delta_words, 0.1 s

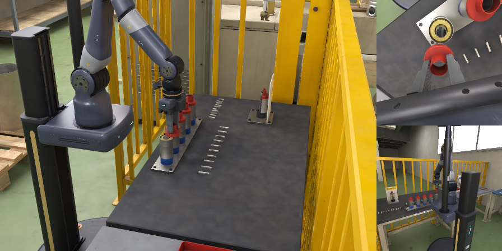R -53 729 1426, 0 100 0, 50 0 87, 28. Base. Camera 908, 0 45 89, 100 0 0

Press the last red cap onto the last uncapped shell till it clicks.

R left 23 down 1 away 28 tipaway 0 close 28 B500500500
